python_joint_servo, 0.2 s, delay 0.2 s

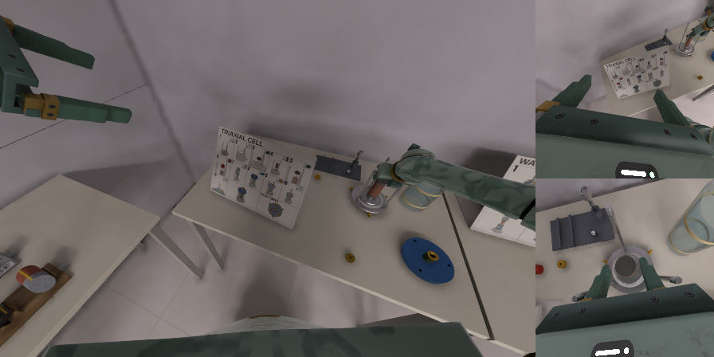R joints 61 63 -78 86 61 -61 -102, 551 -469 1009, 53 -23 -82, -38 -92 1, 50. L joints 79 71 -31 134 -117 93 -25, 397 230 1411, 69 -45 -57, -71 -59 -39, 110. Torso joints 475. Base. Camera 108 -4 1512, 68 -3 -73, -4 -100 0
right.servo_j([1.056, 1.096, -1.366, 1.503, 1.059, -1.062, -1.780])
right.gripper.move(0.050)
left.servo_j([1.371, 1.234, -0.549, 2.332, -2.037, 1.618, -0.443])
left.gripper.move(0.110)
torso.move(0.475)
base.move(0.000, 0.000, 0.000)

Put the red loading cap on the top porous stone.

right.servo_j([1.109, 1.238, -1.332, 1.778, 1.148, -1.250, -1.667])
